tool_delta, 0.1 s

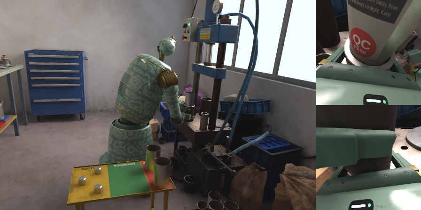R 325 650 1923, 49 24 84, 86 0 -51, 107. L 330 575 1913, 90 32 -30, -32 0 -95, 106. Base. Camera 1141, 1 28 96, 100 -5 0

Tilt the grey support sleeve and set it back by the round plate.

R503491495500501500490 L500506489499501501490 B500500500
